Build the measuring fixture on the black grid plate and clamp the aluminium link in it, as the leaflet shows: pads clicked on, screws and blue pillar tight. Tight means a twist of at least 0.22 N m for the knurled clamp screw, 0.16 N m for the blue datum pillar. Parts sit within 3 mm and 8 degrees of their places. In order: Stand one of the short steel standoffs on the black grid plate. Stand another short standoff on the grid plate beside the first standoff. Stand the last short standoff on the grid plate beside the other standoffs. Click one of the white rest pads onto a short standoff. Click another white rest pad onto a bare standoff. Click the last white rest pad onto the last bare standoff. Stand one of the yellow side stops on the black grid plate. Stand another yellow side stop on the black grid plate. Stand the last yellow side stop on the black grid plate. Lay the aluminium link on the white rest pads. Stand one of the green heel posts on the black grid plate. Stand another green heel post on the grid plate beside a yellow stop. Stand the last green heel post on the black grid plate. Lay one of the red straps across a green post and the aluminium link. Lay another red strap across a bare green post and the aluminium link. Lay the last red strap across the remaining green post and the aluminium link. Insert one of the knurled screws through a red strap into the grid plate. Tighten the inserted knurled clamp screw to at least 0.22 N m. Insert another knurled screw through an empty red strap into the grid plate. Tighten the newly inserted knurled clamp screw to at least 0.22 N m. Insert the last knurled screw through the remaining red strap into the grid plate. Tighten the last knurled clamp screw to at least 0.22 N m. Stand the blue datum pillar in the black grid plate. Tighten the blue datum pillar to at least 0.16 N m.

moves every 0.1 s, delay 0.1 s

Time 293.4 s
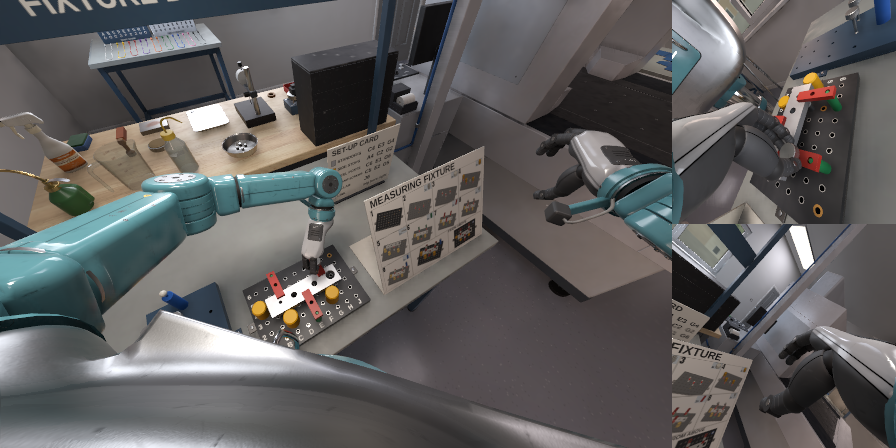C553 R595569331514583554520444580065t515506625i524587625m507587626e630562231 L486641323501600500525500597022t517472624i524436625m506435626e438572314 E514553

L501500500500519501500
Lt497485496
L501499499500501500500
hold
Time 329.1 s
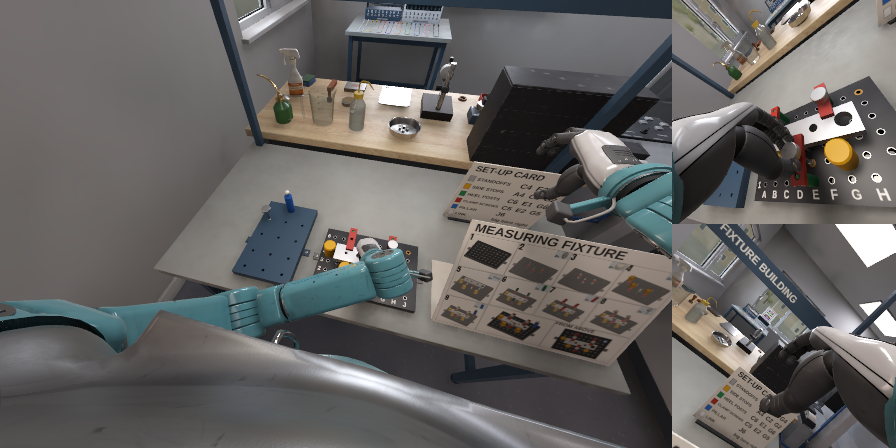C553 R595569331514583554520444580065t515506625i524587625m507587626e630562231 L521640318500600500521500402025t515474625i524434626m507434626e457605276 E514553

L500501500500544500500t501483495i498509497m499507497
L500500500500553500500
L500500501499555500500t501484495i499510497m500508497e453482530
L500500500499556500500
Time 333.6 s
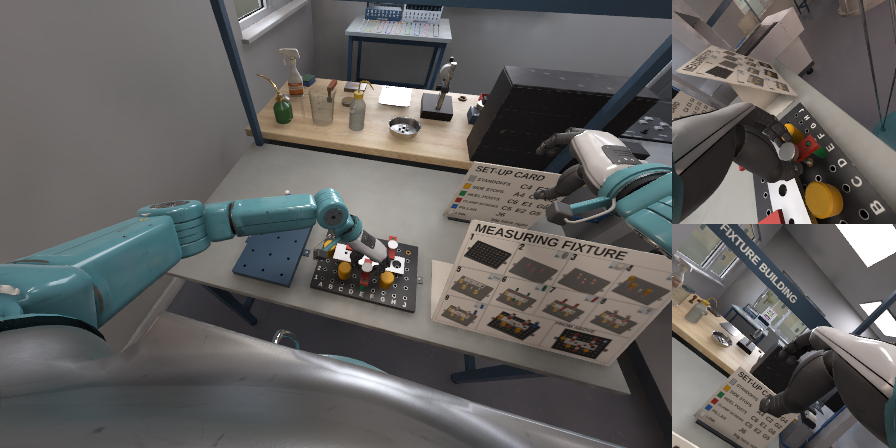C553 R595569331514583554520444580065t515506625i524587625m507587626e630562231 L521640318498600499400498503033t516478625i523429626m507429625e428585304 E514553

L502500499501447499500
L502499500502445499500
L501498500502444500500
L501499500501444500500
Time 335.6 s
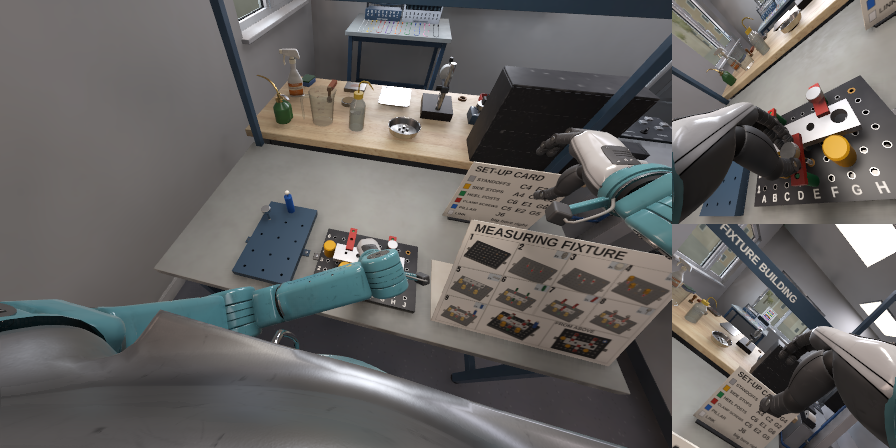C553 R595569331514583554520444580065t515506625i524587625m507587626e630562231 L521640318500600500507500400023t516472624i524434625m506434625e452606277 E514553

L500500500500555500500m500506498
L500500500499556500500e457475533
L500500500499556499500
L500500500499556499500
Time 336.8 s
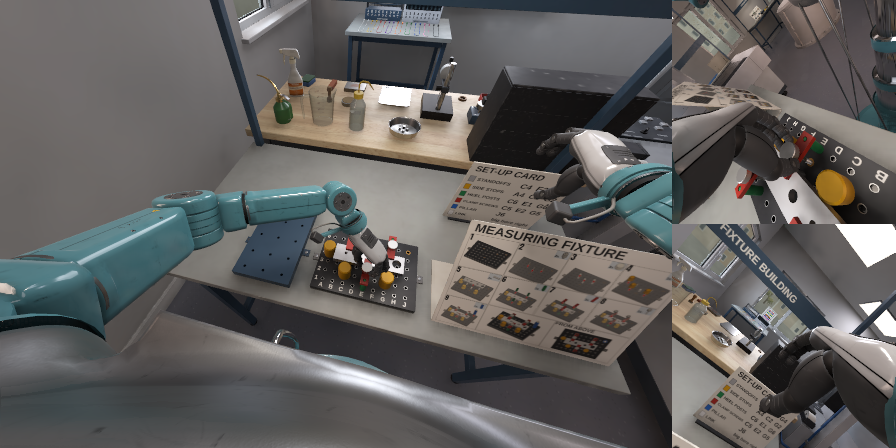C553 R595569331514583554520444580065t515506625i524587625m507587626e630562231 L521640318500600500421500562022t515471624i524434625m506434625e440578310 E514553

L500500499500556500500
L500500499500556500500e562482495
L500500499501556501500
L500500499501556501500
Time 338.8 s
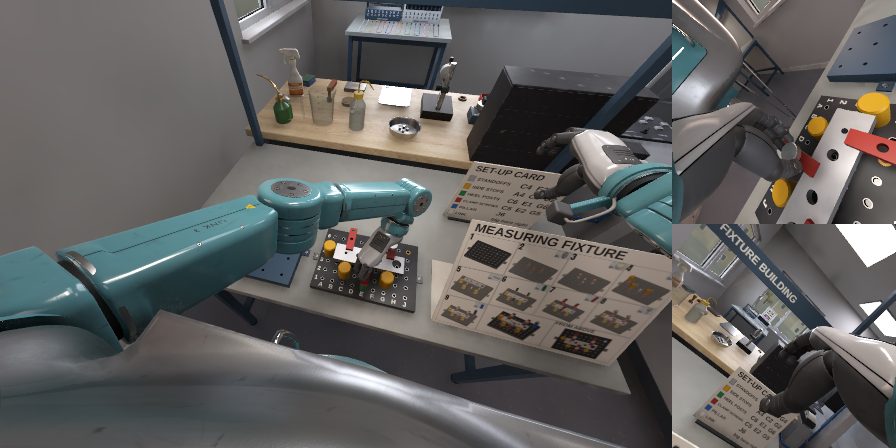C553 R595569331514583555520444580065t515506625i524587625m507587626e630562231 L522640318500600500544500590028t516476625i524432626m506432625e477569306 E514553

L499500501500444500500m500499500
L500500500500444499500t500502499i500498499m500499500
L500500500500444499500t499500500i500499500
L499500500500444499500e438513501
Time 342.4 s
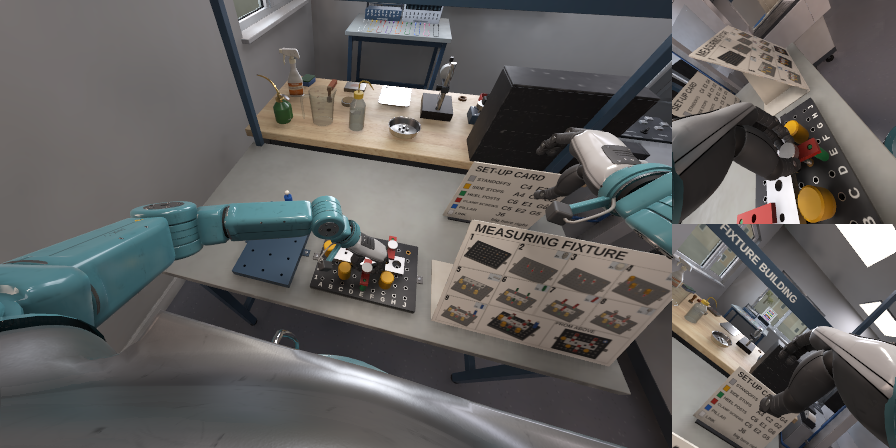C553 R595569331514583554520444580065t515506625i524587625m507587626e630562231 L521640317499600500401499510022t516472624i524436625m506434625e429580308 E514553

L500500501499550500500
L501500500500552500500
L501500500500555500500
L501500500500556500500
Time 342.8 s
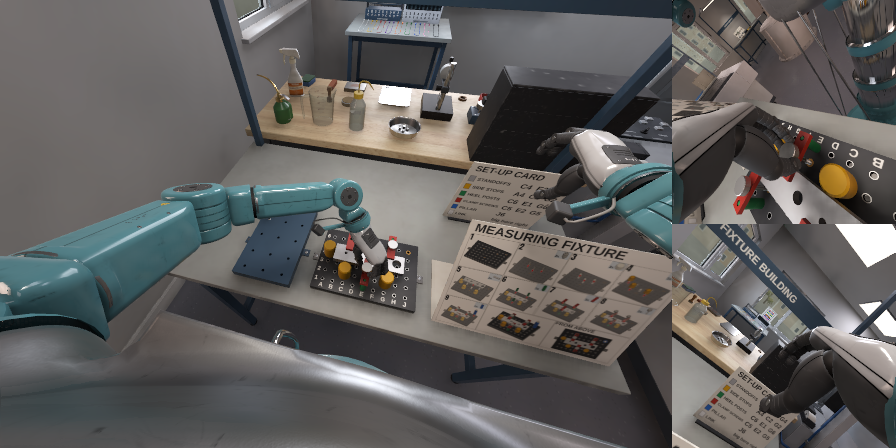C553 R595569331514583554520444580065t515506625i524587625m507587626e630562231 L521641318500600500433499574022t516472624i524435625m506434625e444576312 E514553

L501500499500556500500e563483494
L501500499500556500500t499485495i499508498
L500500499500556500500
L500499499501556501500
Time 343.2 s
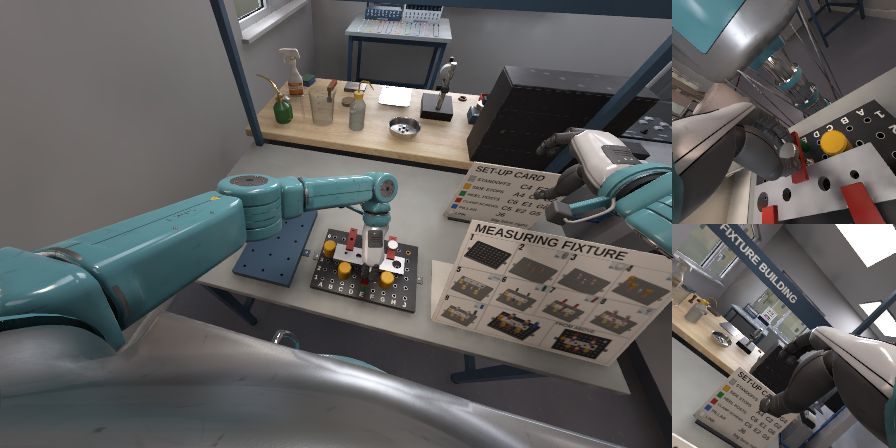C553 R595569331514583554520444580065t515506625i524587625m507587626e630562231 L521641318501600500517500598022t516472624i524436625m506435625e475569308 E514553

L500499499501556501500
L500499499501556501500
L500499499501546501500
L500499499501525501500
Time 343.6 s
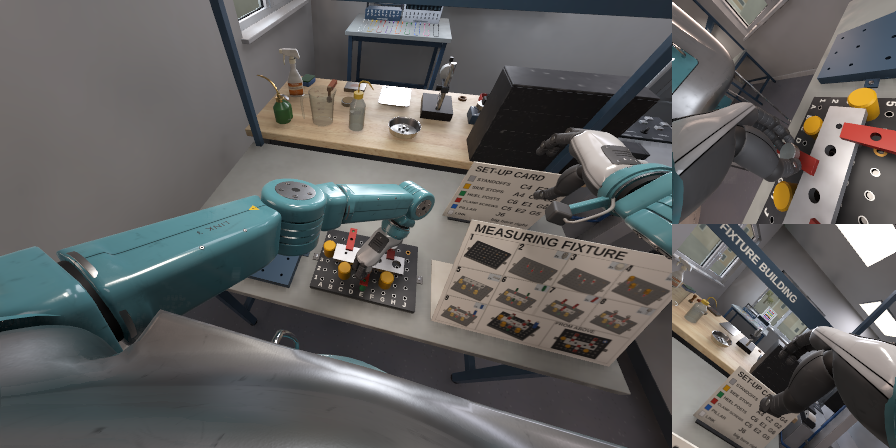C553 R595569331514583554520444580065t515506625i524587625m507587626e630562231 L521641318501600499577500563022t516473624i524436625m506435625e485567302 E514553

Lm500505498
hold
L500499499500501500500
hold
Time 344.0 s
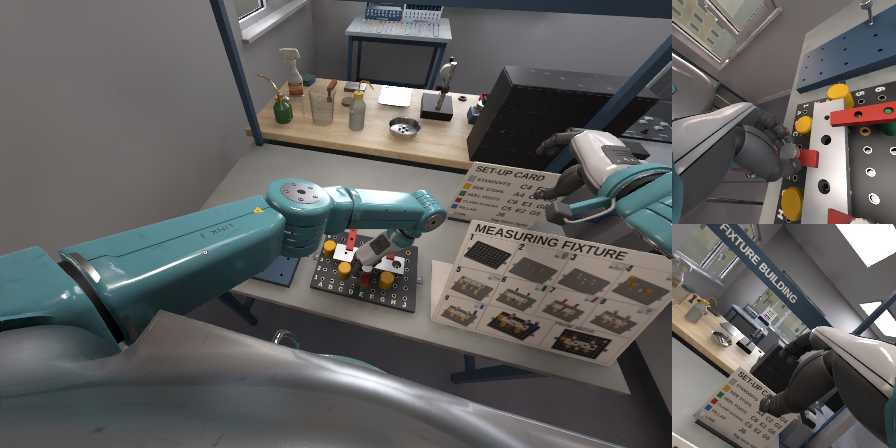C553 R595569331514583554520444580065t515506625i524587625m507587626e630562231 L521641318500600500589500545022t516473624i524436625m506435625e486567302 E514553

hold
L500499499501498500500t499491498i499504499m500503499
L500499499501494500500t500499500i500501500m500501500
L500500499501476500500t500501500i500499500m500499500
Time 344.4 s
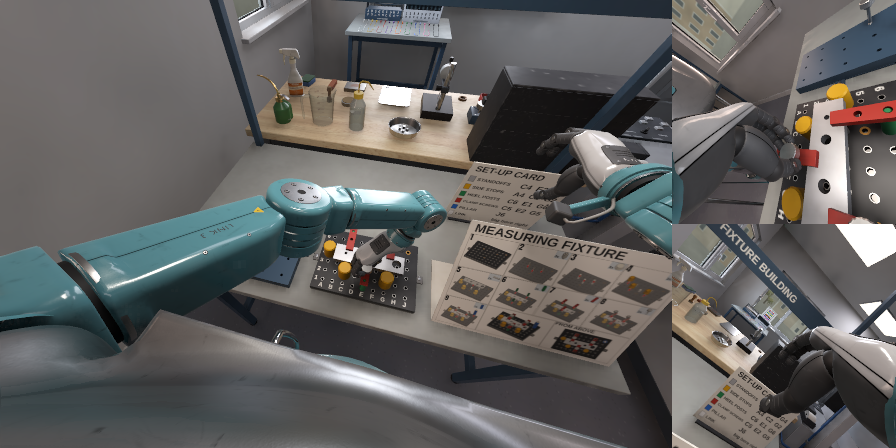C553 R595569331514583554520444580065t515506625i524587625m507587626e630562231 L521641318500600500589500546023t516473624i524436625m506435625e486567302 E514553

L500500499500456500500t500501500i500498500m500498500
L500500500500446500500t500501500i500498500m500498500
L499501501500444500500t500502500i500497500m500497500e464507520
L499501501501444500500t500503500
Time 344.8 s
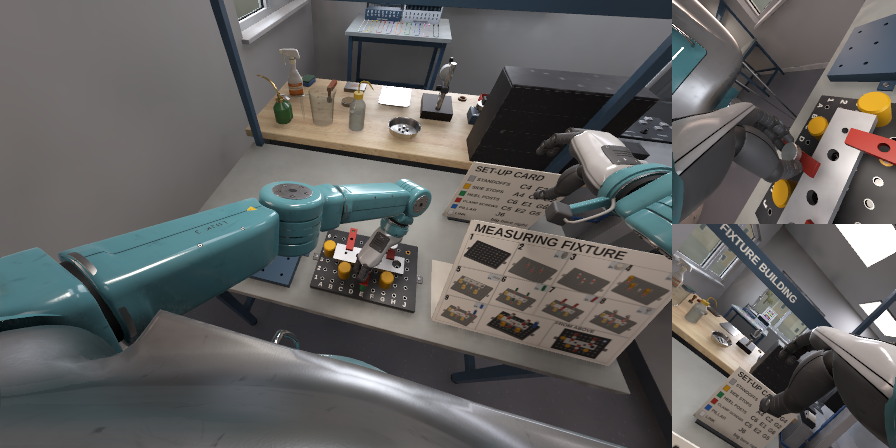C553 R595569331514583555520444580065t515506625i524587625m507587626e630562231 L522641318500600500545500589028t516476625i524433626m506433625e478569306 E514553

L499500500500444500500
L500500500500443500500t500501500i500497500m500499500
L500500500500443500500t500499500m500498500e436514507
L499500500500444499500
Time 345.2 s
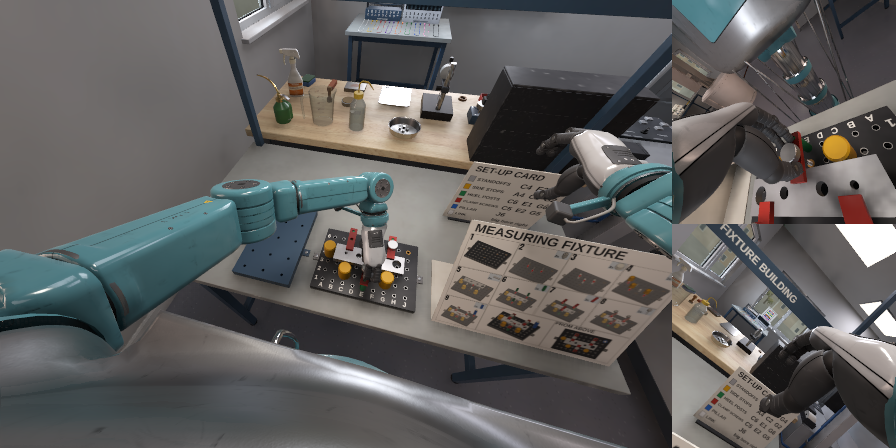C553 R595569331514583555520444580065t515506625i524587625m507587626e630562231 L522641318499600500465499594033t516478625i524430626m506431625e454575312 E514553

L499500500500444499500
L500501500500447499500i499500500
L500500499500450499500t499500500
L500500499501452499500e468512486
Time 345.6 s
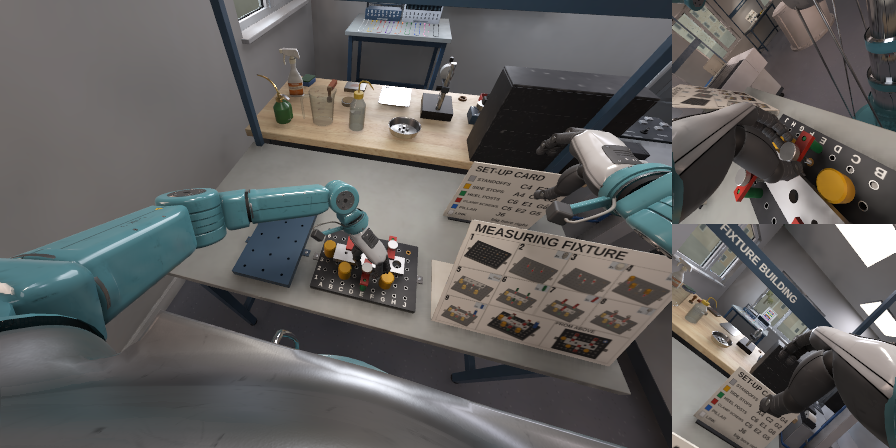C553 R595569331514583555520444580065t515506625i524587625m507587626e631562231 L521641318499600500413499549033t516477625i524429626m506429625e437578310 E514553

L500500499501453499500m501500500
L501500498500452499500
L501500499500448499500
L501500500501445500500
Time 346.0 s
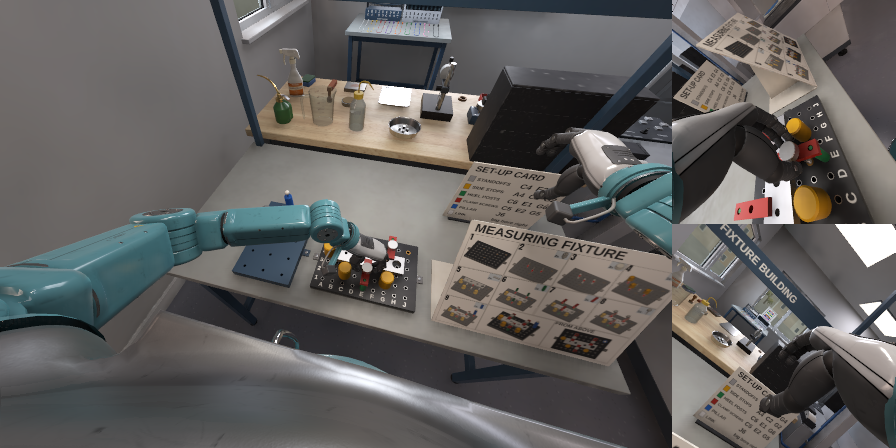C553 R595569331514583555520444580065t515506625i524587625m507587626e630562231 L521641318499600499404499472033t515477625i523429626m507429625e427589300 E514553

L501499500502444500500
L501499500502443500500
L500499500501443500500
L500500499501452500500
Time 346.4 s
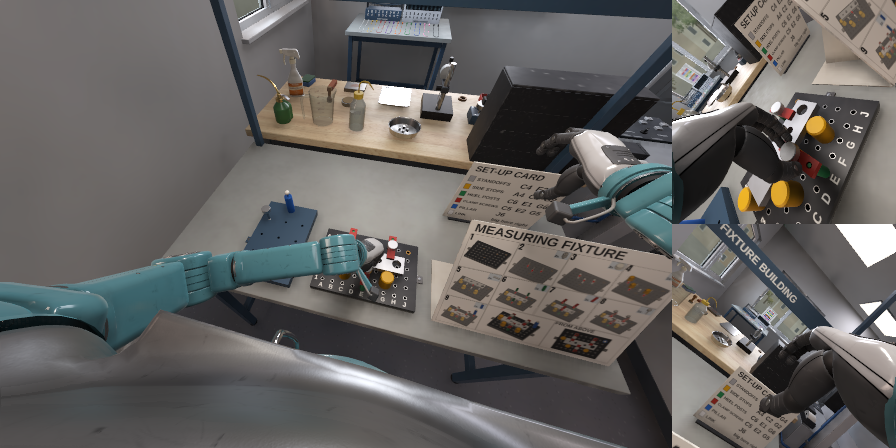C553 R595569331514583554520444580065t515506625i524587625m507587626e630562231 L522641318500600499446500416033t515477625i523429626m507429625e435599289 E514553

L500500499501473501500
L500500499
hold
hold
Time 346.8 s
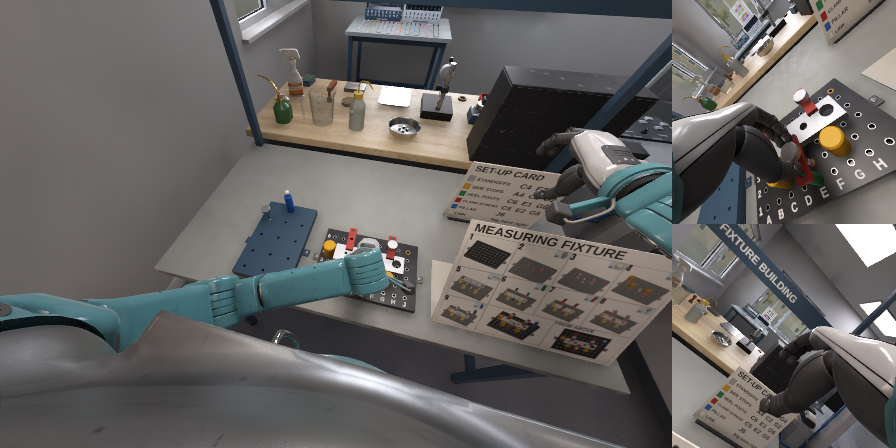C553 R595569331514583554520444580065t515506625i524587625m507587626e630562231 L521640318500600500487500401033t515477625i523429626m507429625e446604282 E514553

Lt500495500i500505500m500504500
L501500500500501500500t500494500
Li500506500m500504500
L500500500500502500500t500499500i500506500m500505501
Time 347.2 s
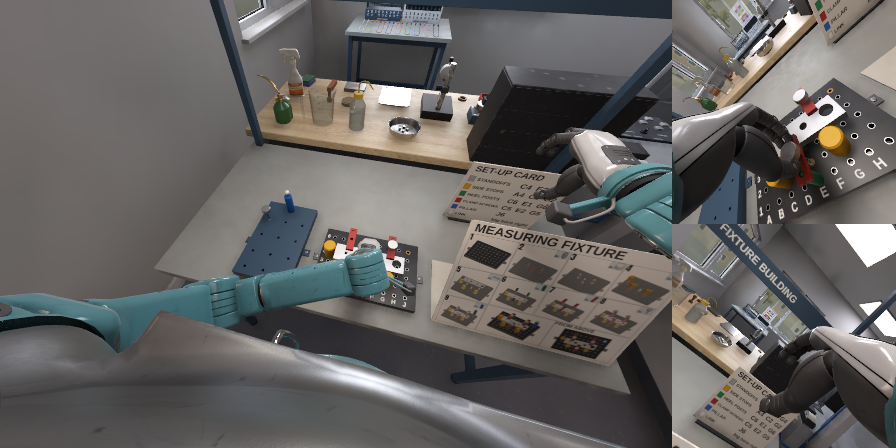C553 R595569331514583555520444580065t515506625i524587625m507587626e630562231 L521640318500600500487500401026t515474625i523433626m507432625e446604282 E514553

L500500500500503500500i500501499m500502500e497498505
L500501500500507500500t501493498i500503499
L500501499500525500500t501486496i499506498m499503497
L500500499500544500500
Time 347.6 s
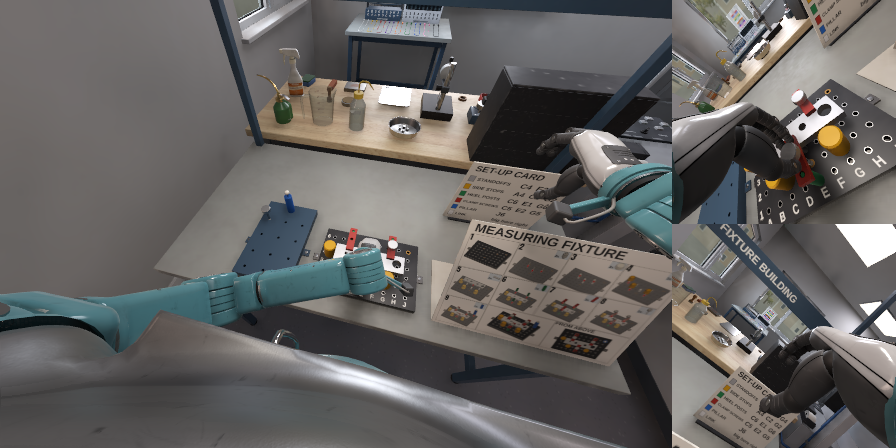C553 R595569331514583554520444580065t515506625i524587625m507587626e630562231 L522640318500600500481500402024t515474625i524435625m507434625e445603283 E514553

L499500500499554500500m500505498e460475531
L500500500499556500500t501487497i499507498m500506498
L500500500499556500500t501486496i499508498
L500500500499555500500t501485496m500507498
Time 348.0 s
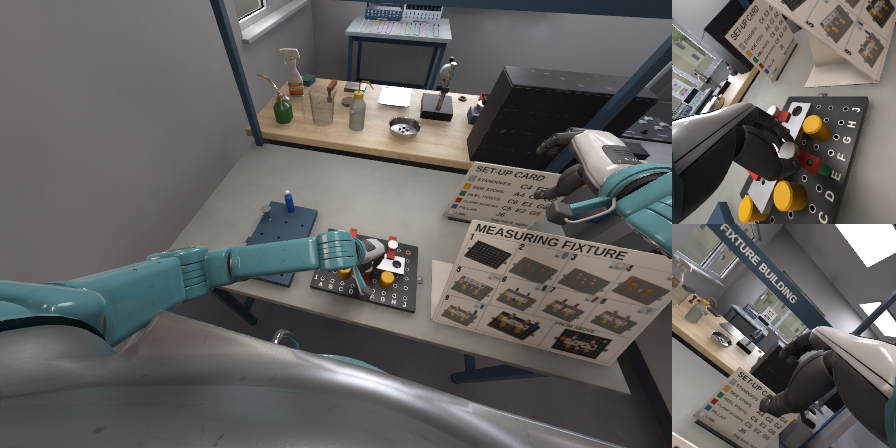C553 R595569331514583555520444580065t515506625i524587625m507587626e631562231 L522641318499600500422499438022t515472624i524435625m506434625e430595294 E514553

L500500500499553499500i499508498
L500500500499550499500
L500500500499548500500e521476522
L500500500499548500500
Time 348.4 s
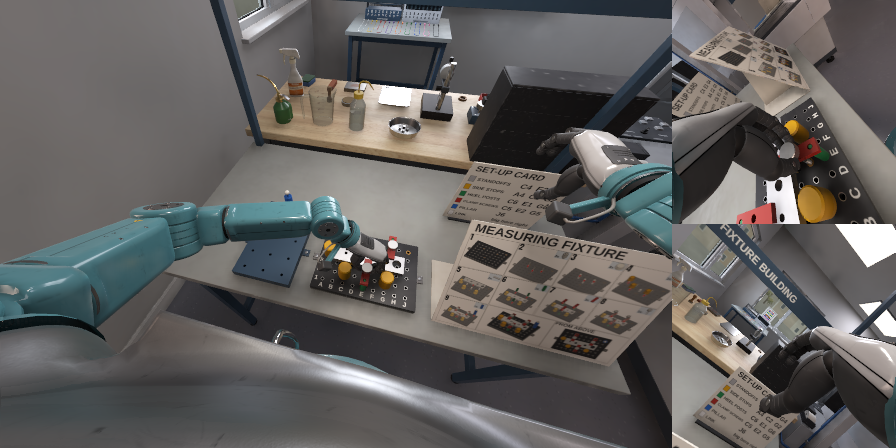C553 R595569331514583554520444580065t515506625i524587625m507587626e630562231 L521641318500600500402499519022t515471624i524435625m506434625e432578310 E514553

L500500500499550500500
L500500500500553500500
L500500499500555500500
L500500499500556500500
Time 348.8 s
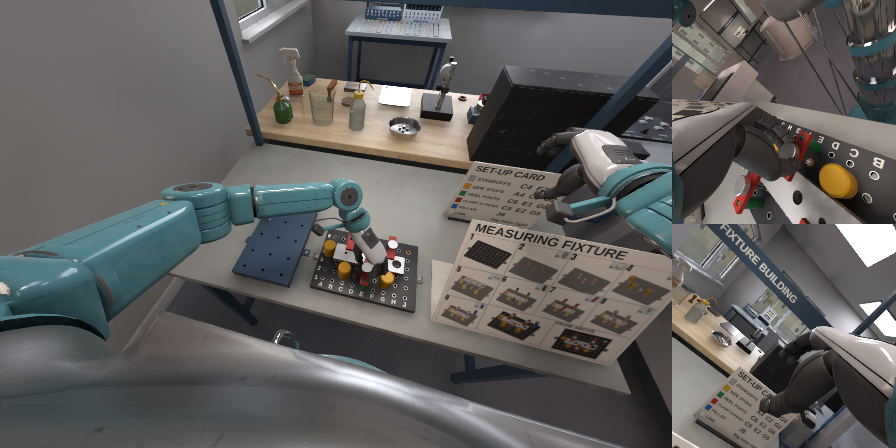C553 R595569331514583554520444580065t515506625i524587625m507587626e630562231 L521641318500600500433500574022t515471624i524435625m506434625e445576312 E514553

L500500499500556500500
L500500499500556500500
L500500499501556500500
L500500499501556500500e550486480
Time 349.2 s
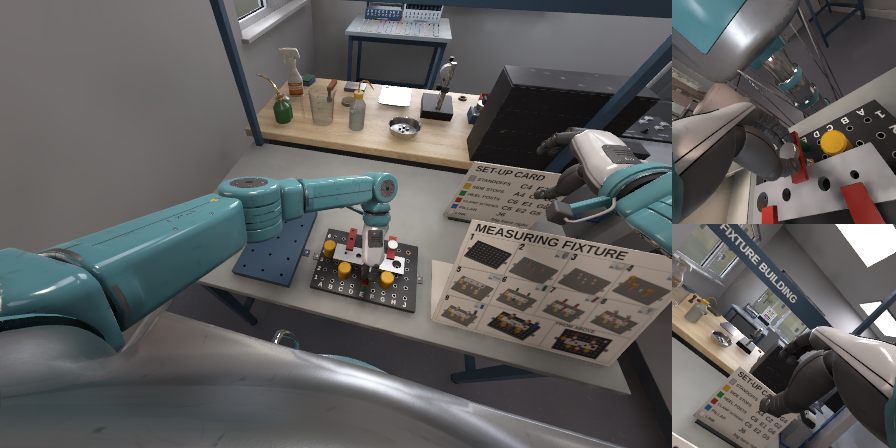C553 R595569331514583554520444580065t515506625i524587625m507587626e630562231 L521641318501600499517501598022t515472624i524436625m506435625e475570307 E514553

L500500499501556501500
L500500499501556501500
L500500499501546501500
L500500499501525500500
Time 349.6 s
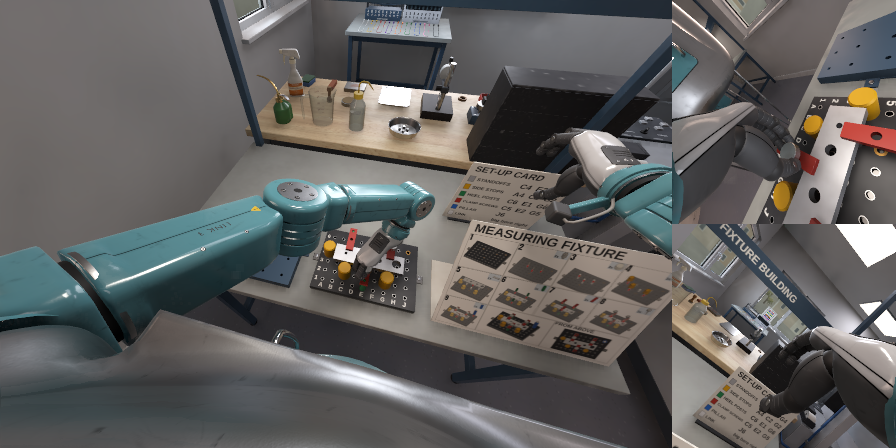C553 R595569331514583554520444580065t515506625i524587625m507587626e630562231 L521641318500600499583500556022t516473624i524436625m506435625e486567302 E514553

hold
L499500500500501500500
hold
hold
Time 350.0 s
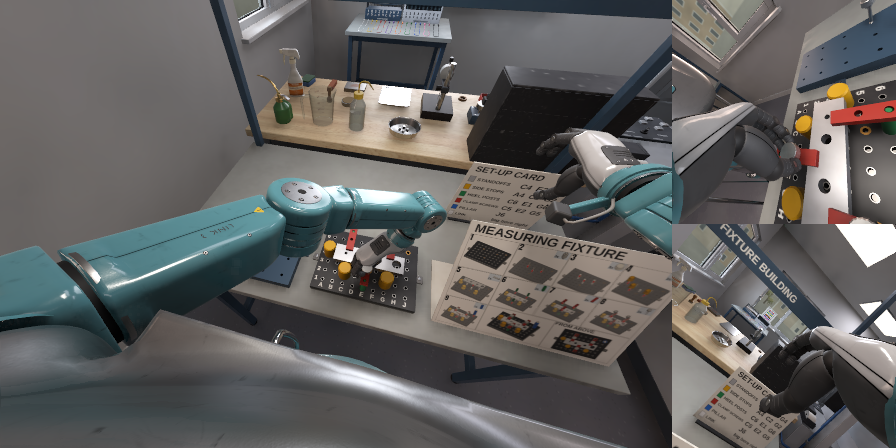C553 R595569331514583554520444580065t515506625i524587625m507587626e630562231 L521641318500600499589500545022t516473624i524436625m506435625e486567302 E514553

L499500500501499500500t499491498i499504499m500503499
L500500500501494500500t500499500i500501500m500501500
L500500500501476500500t500501500i500499500m500499500
L500500499501457500500t501501500i500498500m500498500
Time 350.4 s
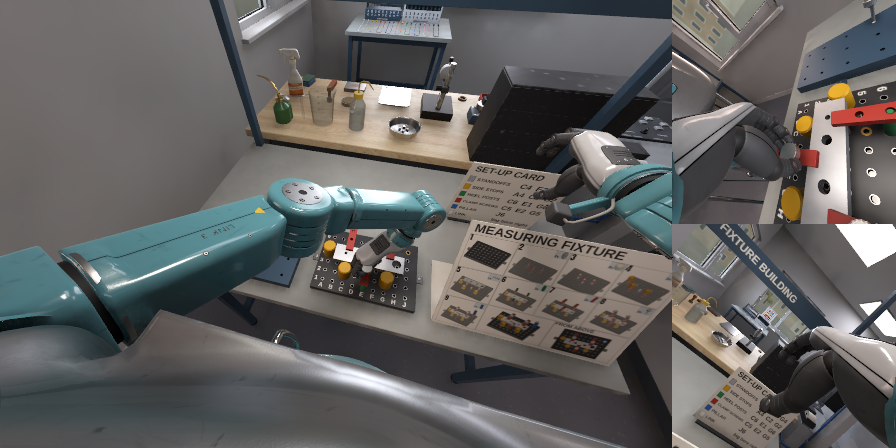C553 R595569331514583554520444580065t515506625i524587625m507587626e630562231 L522641318500600500586500551024t516474625i524435626m506435625e486567302 E514553

L499501500500447500500t501502500i500498500m500498500
L499501501500445500500t501502500i500498500m500497500
L499501501500444500500t501503500i500497500e451511523
L500500500500444499500t500502500i500497500m500498500
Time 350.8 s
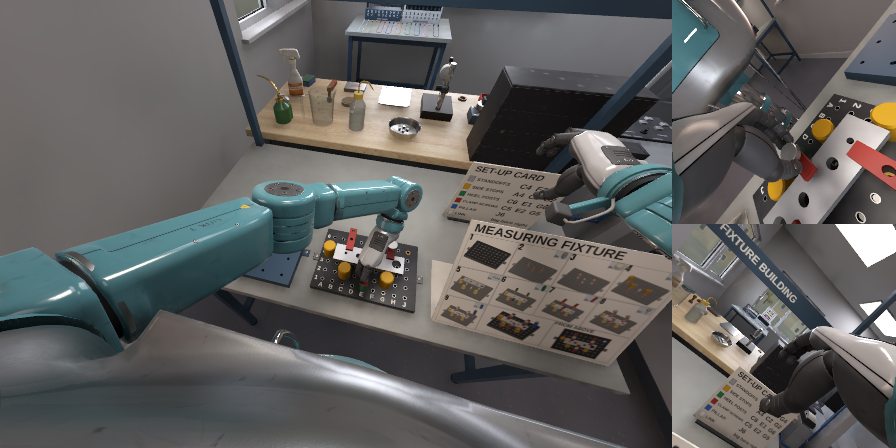C553 R595569331514583554520444580065t515506625i524587625m507587626e630562231 L521641318499600500527500596029t516476625i524432626m506432625e473571308 E514553

L500500500500444499500m500498500
L500500500500444500500t499500500
L499500500500444500500i500499500e439513501
L499500500500445499500
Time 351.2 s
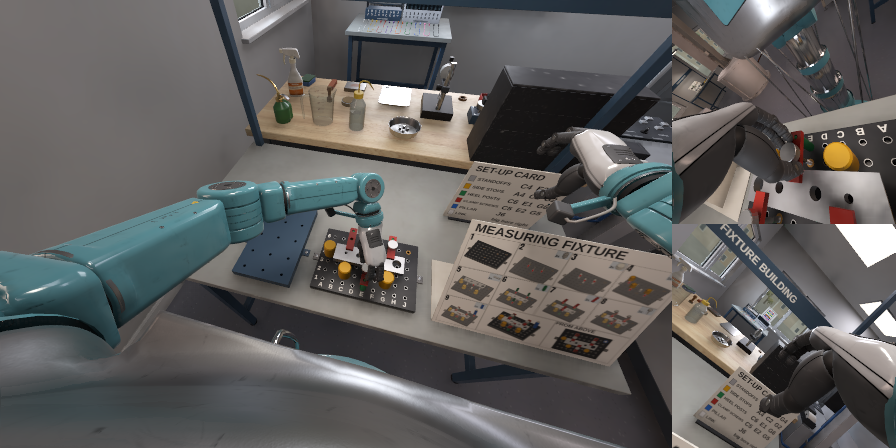C553 R595568331514583555520444580065t515506625i524587625m507587626e630562231 L522641318499600500448499585033t516478625i524430626m506430625e448576311 E514553

L500500500501445499500
L501500498500445499500t500499500e456517483
L501500497500445498500e467534468
L501500499501444498500e479542459
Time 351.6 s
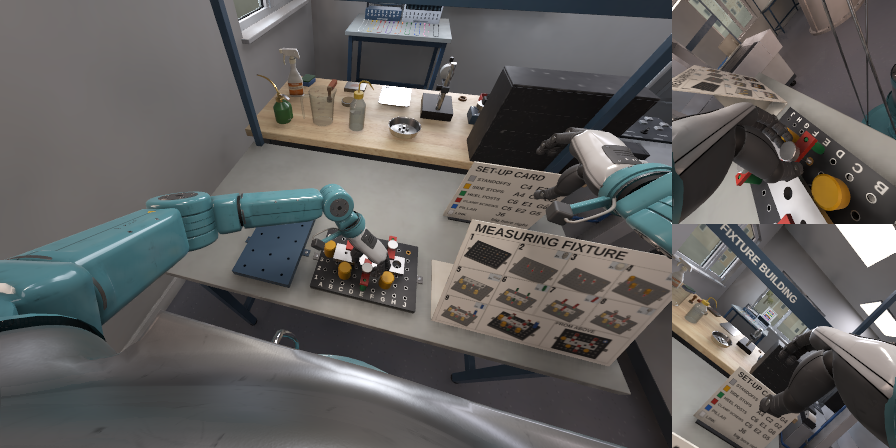C553 R595569331514583555520444580065t515506625i524587625m507587626e630562231 L521641318498600499403499522033t516478625i524429626m506429625e430585304 E514553

L500500500501444499500
L501499501502444500500
L501498500502444500500
L501498500502448499500
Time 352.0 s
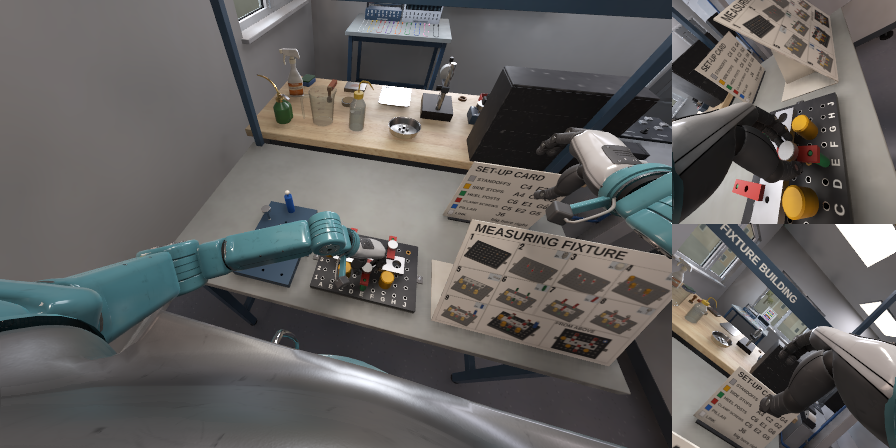C553 R595569331514583554520444580065t515506625i524587625m507587626e630562231 L521641318499600499417498444033t516477625i524429626m506429625e432599288 E514553

L501498500502466499500
hold
L500499500
hold
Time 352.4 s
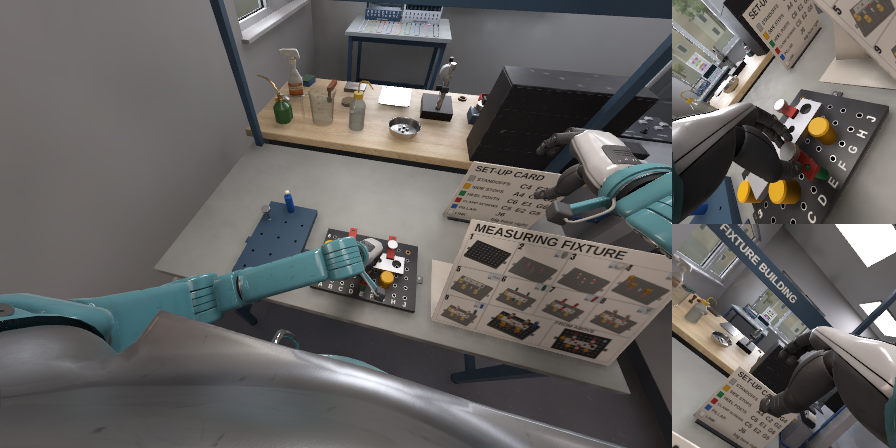C553 R595569331514583554520444580065t515506625i524587625m507587626e630562231 L521641318500600500445500416033t516477625i524429626m506429625e437604282 E514553

Lt500496500i500504500m500502501
Lt500493500i500506500m500504501
L500500500500501500500i500506500m500505500
Lt499494500i500506500m500506500
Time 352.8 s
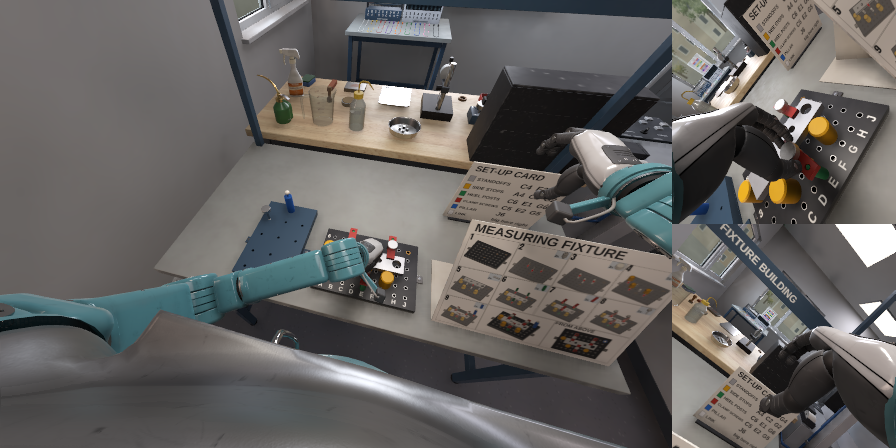C553 R595569331514583555520444580065t515506625i524587625m507587626e630562231 L521641318500600500445500416027t516474625i524432626m506431626e437604282 E514553

L500500500500502500500t500493498i499504499m500504499
L500500500500503500500t501479493i498511497m499510496
L500500500500507500500t503466485i497517493m499516492
L500500500500523500500t504463483i497519493m499517492
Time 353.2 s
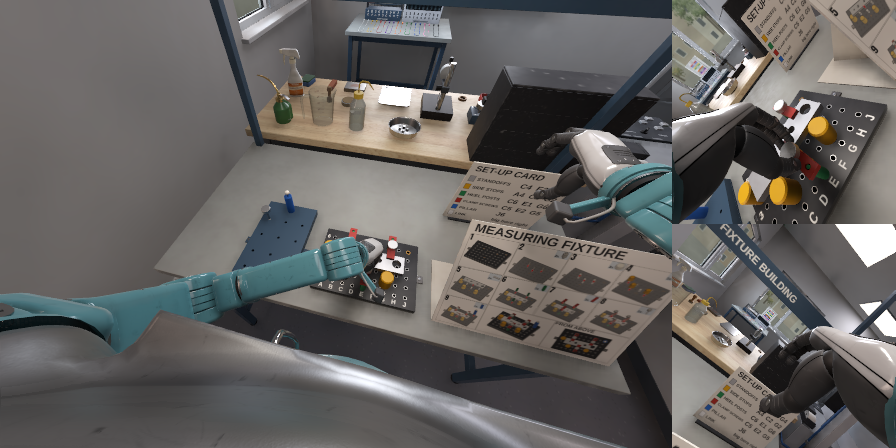C553 R595569331514583554520444580065t515506625i524587625m507587626e630562231 L521641318500600500442500419022t516471625i524435626m506434626e435603283 E514553

L500500500500540500500t504463483i497520493m500518492
L500500500500549500500i497520493
L501500500499552500500
L501500500499552500500
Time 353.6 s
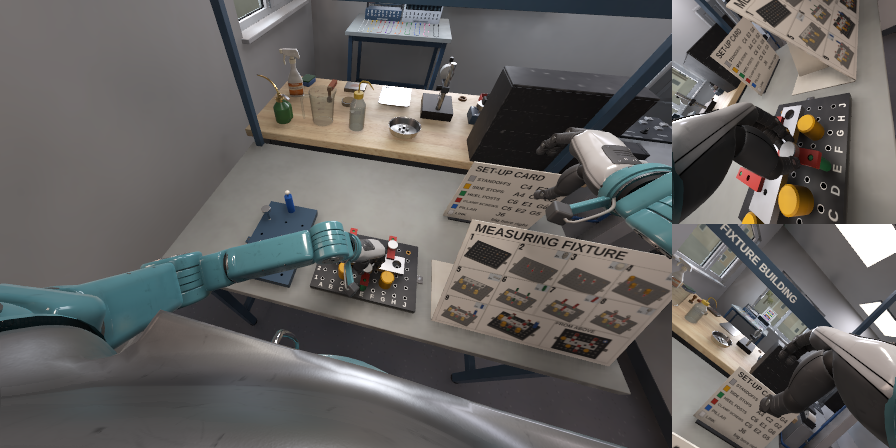C553 R595569331514583554520444580065t515506625i524587625m507587626e631562231 L521641318500600501407500464020t515470624i525435626m507434625e428593296 E514553

L501499500499551500500
L500499500499551500500
L501499500499551500500
L501499499499551499500
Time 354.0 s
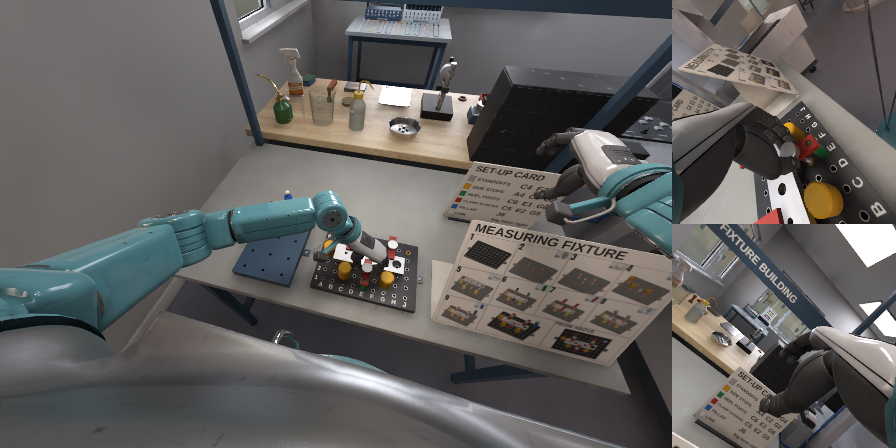C553 R595569331514583554520444580065t515506625i524587625m507587626e630562231 L521641318499600500404499528020t515470624i525436626m507435625e432584305 E514553

L501499499500548499500
L501499499500531500500
L501498498500512500500
hold
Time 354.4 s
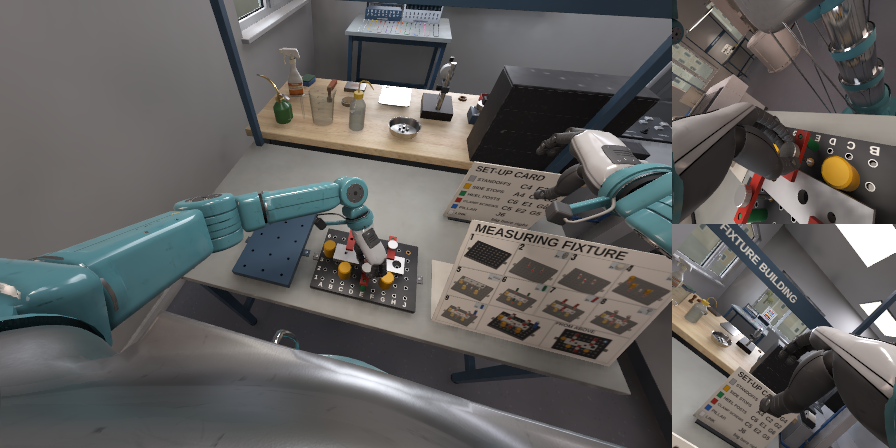C553 R595569331514583554520444580065t515506625i524587625m507587626e630562231 L521641318500600500439500579020t515470625i525436626m507435625e447580309 E514553

hold
L500499499500519500500
L500499499500536500500
L501498499500528501500
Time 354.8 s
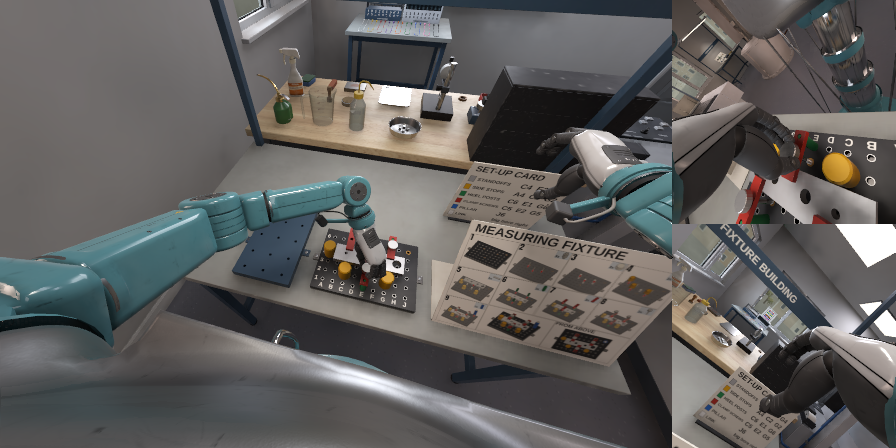C553 R595569331514583554520444580065t515506625i524587625m507587626e631562231 L522641318501600500448500586020t515470624i525436626m507434625e451579310 E514553

L500498498500511501500
hold
hold
L500499499500520500500
